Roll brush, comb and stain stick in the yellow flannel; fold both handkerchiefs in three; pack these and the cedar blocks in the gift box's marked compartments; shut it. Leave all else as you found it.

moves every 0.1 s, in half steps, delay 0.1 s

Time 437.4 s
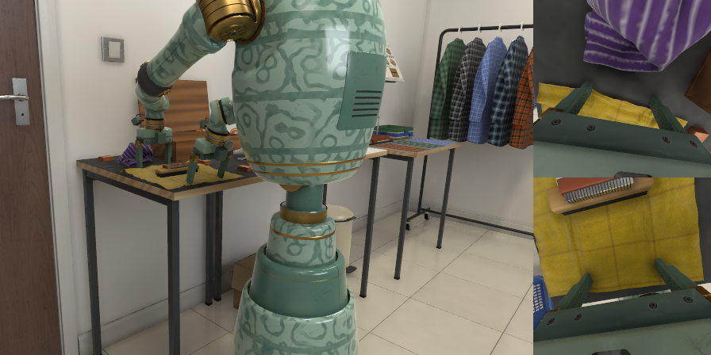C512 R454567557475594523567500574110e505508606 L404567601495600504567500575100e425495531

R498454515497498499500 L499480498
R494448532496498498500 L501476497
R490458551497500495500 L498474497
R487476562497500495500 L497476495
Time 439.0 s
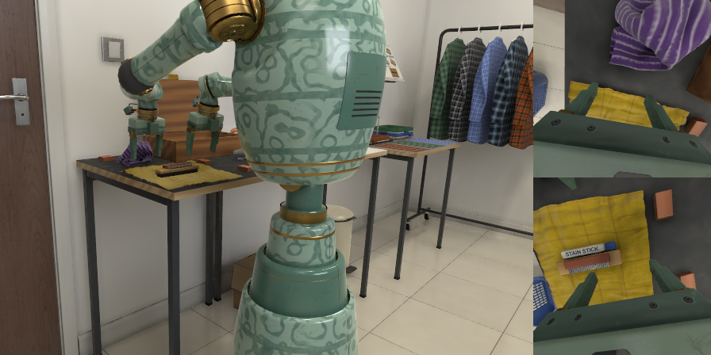C512 R445552589483598514566501575085e512495626 L399559595492599507567500574076e416494521

R449500554495500496494 L482500478503500501494
R448502552495500496500 L484498479503500501500
R448502552497500495494 L483498477502500503494
R447504550498500497500 L484500479
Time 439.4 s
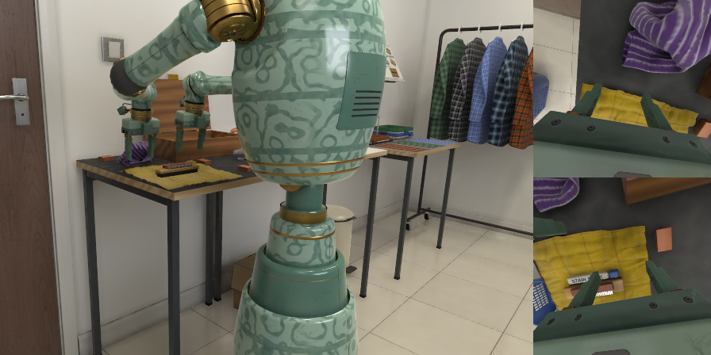C512 R433553602488599510566500575073e508493624 L395559590491599509567500574064e413495516

R447508550496500498494 L484500479501500502494
R456518542 L486498481
R465526531500500500494 L488498484501500502494
R477526519 L493498488
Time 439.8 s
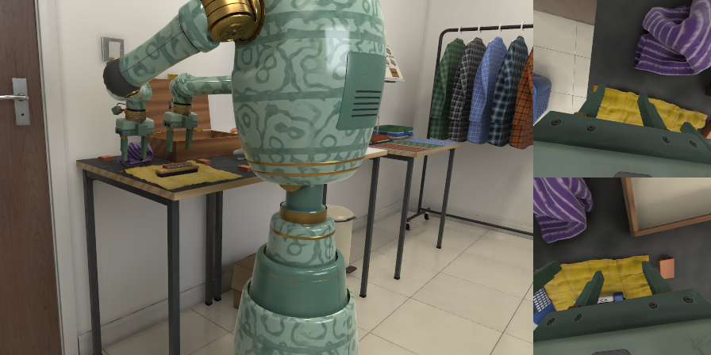C512 R423556612491599508566501575061e500491617 L392559586490599509567500574052e411495511

R484520512501500502494 L495500492500500500494
R492510505
R498502501501500502494 L499500498500500500494
L502498499
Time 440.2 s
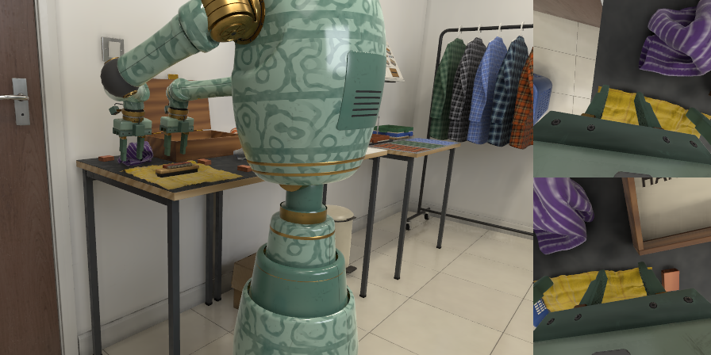C512 R420559615490599508566501575049e497491612 L391559585489599510567500574040e410495509

R502500499500500500494 L502498499500500500494
hold
R502500499500500500494 L500500500500500500494
hold
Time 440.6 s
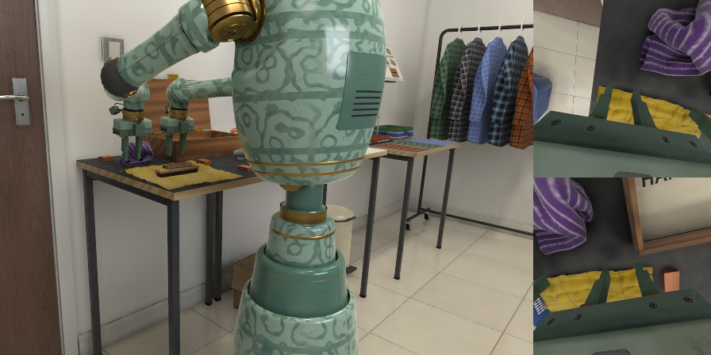C512 R420559614490599508566501575037e497491612 L391559585490599510567500574028e410495509

R500498500500500500494
hold
R502502499500500500494 L501500497
R512510500497500495500 L499508491495500496500
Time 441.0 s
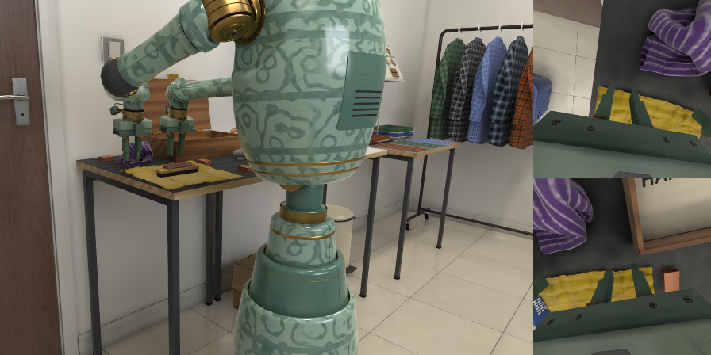C512 R420559615490599508566501575025e497491612 L391559585490599510567500574028e410495509

R523518502493500493500 L496518486492500491497
R523522502492500491500 L496522486491500489500
R520524502492500491500 L499522487492500491500
R512526500 L499524491
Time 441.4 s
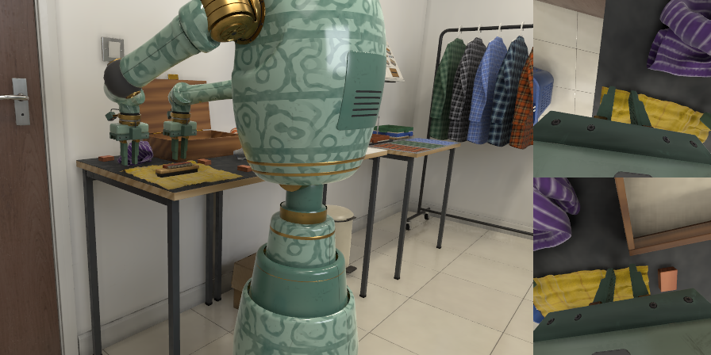C512 R424564615496600503566500575025e497492612 L390563582496600504567500574025e411495511

R507526500499500498500 L500522496
R503516501 L500512500
L500502500
hold
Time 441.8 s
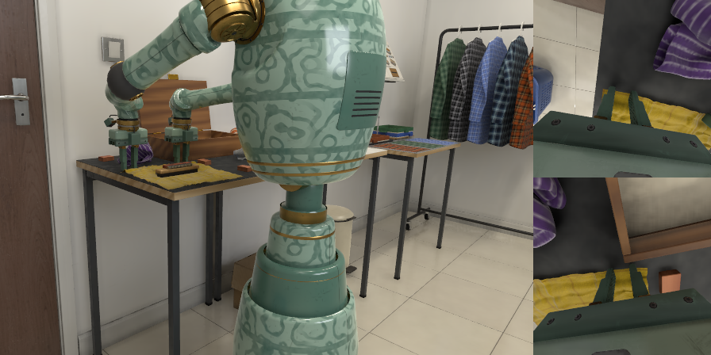C512 R425568615498600501566500575025e496494609 L390567581497600503567500574025e413497512

hold
L500500500
R502502499 L500502500
L502504499
L502504499
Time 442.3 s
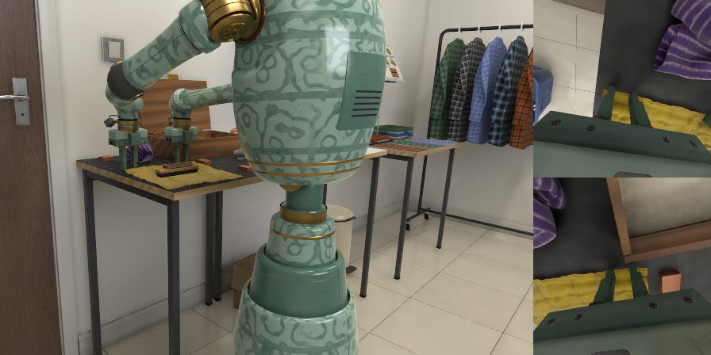C512 R425568615498600502566500575025e496494609 L389567581497600503567500574025e413497512

R500504500 L500504500
L500506500
hold
R497504495 L505504504
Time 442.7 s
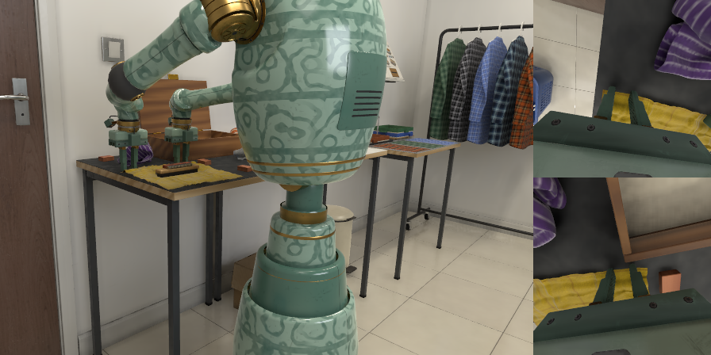C512 R425568615498600502566500575025e496494609 L389567581497600503567500574025e413497512

R493504493 L507504507
R492504491 L509504511
R491504489 L511504510
R492504491 L510504508
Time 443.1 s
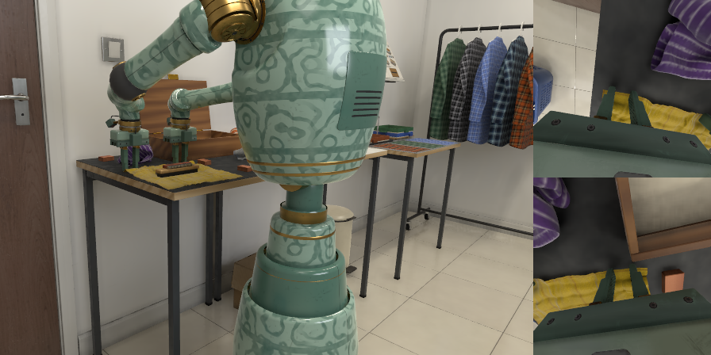C512 R424568614498600502566500575025e495493607 L390567582497600503567500574025e414497514

R496502493 L506504506
L504504502
R499504498
hold
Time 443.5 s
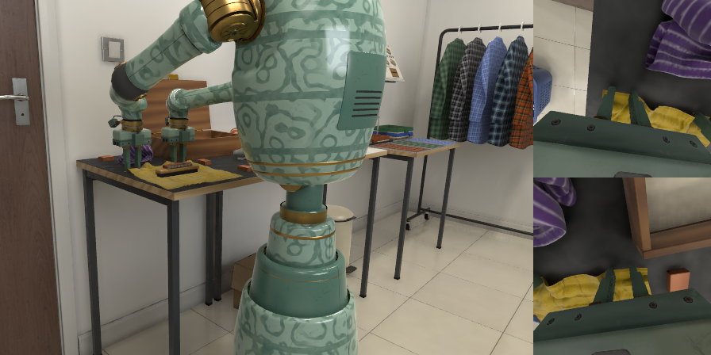C512 R423568613498600502566500575025e494493605 L392567584497600503567500574025e414497515

hold
R499502498498500501494 L500504500500500500494
R499504498
R500504500500500500494 L502504499500500500494
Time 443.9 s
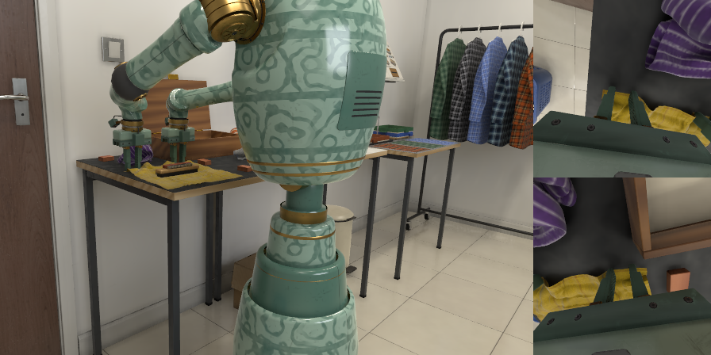C512 R423568612498600502566500575019e493493605 L392567584497600503567500574019e414497515

hold
R502504499500500500495 L502506499500500500496
hold
R502504499500500500497 L500504500499500498497
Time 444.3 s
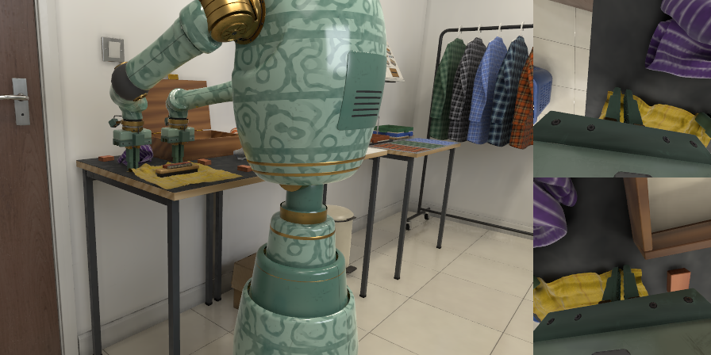C512 R423568612498600502566500575007e493493605 L392567584496600503567500574008e414497515

hold
R500504500498502501497 L500504500502500499497
hold
R502504499500500500500
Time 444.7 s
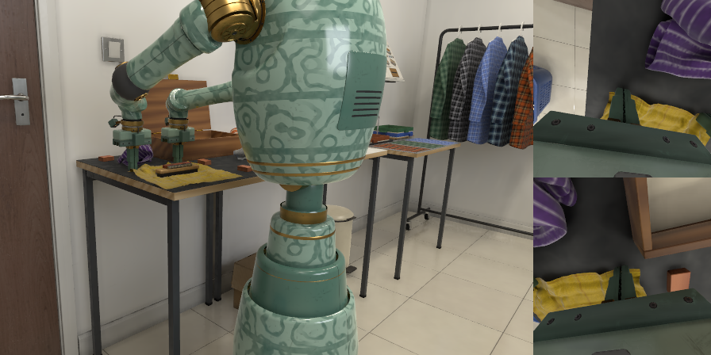C512 R423568612498600502567500575001e493493605 L392567584497600503567500574001e414497515

R502504499500500500504 L502504499500500500504
hold
hold
L500506500
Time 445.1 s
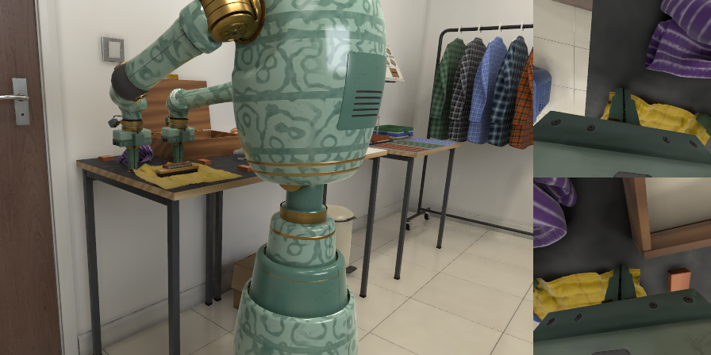C512 R423568612498600502567500574002e494493605 L392567584497600503567499574001e414497514

hold
R500504500 L502504499
hold
hold
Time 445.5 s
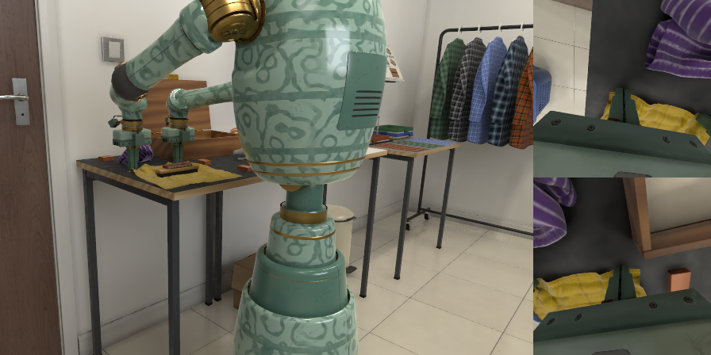C512 R423568612498600501567500574002e494493605 L392567584497600503567499574001e414497515

R501494502505500504500 L501496497502500503500
R503484501508500509500 L501486494505498508500
R507470500512500511500 L505470492510498512500
R512462497514500515500 L509460487514498515500
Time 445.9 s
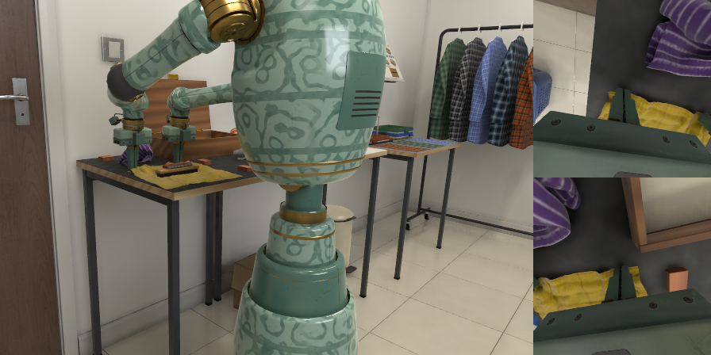C512 R423566613493600506567500574002e497494609 L392565583493600506567500574001e413497512

R513460494516500518500 L510460486515500516500
R512466493516500518500 L513466487515500516500
R507478493509500511500 L509480492511500510500
hold
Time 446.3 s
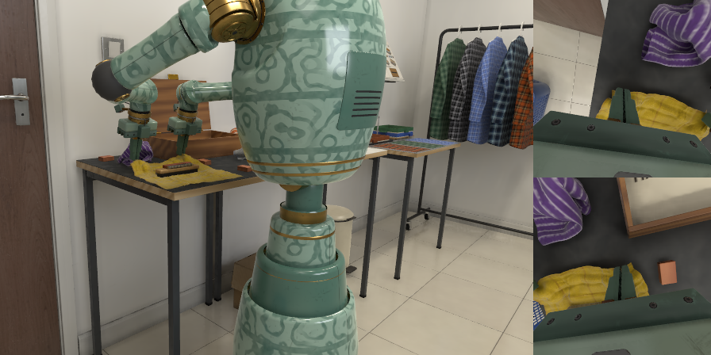C512 R425558612480596518567500574002e505495620 L394557580480597517566500575001e408497500

L500500500
hold
hold
R509484492508500509500 L509486492505500508500
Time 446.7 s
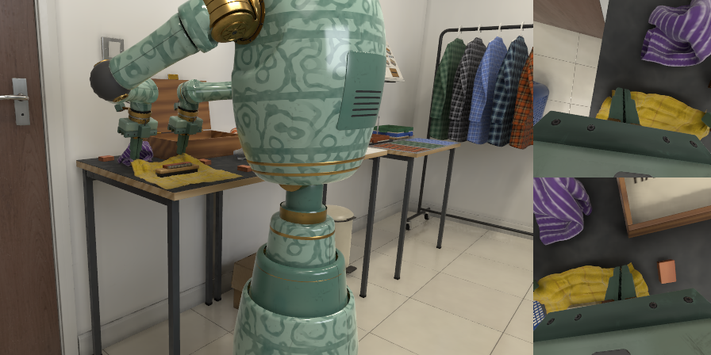C512 R425558612480596518567500574002e506495621 L394557580480596518567500575001e408497499

R515472486515500516500 L516472485513500518500
R520472483519500519500 L522470479517500520500
R522476482519500519500 L524474478519500519500
R522480482517500520500 L524480478519500519500
